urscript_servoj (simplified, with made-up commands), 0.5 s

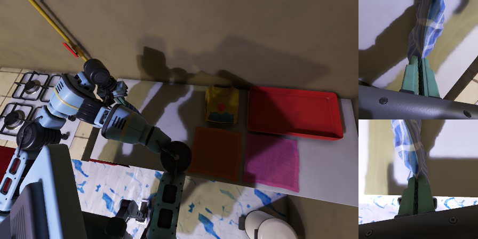R joints 125 9 -78 86 88 -102 62, 517 8 238, 12 -1 -99, 25 -97 4, 3. L joints 127 -1 -82 40 94 -103 -123, 626 32 238, -9 -5 -99, -25 97 -3, 4. Torso joints 383. Base. Camera 337 -355 898, 33 16 -93, 16 -98 -11
right: servoj([2.1744, 0.1603, -1.3675, 1.4956, 1.5371, -1.7787, 1.0790])
right: rq_move(248)
left: servoj([2.2133, -0.0159, -1.4230, 0.6905, 1.6478, -1.8048, -2.1537])
left: rq_move(245)
set_torso([0.383])
set_base([0.000, 0.000, 0.0000])

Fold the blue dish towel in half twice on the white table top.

right: servoj([2.1862, 0.1978, -1.3740, 1.4748, 1.5085, -1.7823, 0.7393])
right: rq_move(247)
left: servoj([2.2193, 0.0780, -1.4345, 0.8275, 1.6935, -1.7198, -1.8221])
left: rq_move(244)
